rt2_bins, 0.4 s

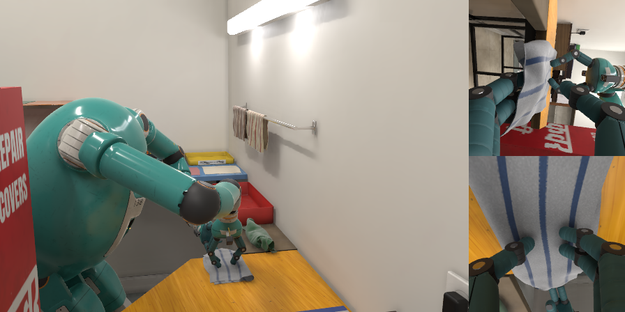R 399 -22 720, -5 20 -98, -98 -19 1, 28, tips 0 -23 145, 12 22 146, -12 22 147. L 370 116 711, 43 -90 -11, 5 -9 99, 29, tips 0 24 145, 12 -23 146, -12 -23 147. Base. Camera 450 -1302 1276, -2 98 -18, 100 2 0

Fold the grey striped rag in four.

0 128 128 128 128 128 128 198 128 128 128 128 128 128 128 128 128 127 132 137 128 128 128 194 128 128 128 128 128 128 128 128 128 128 128 128
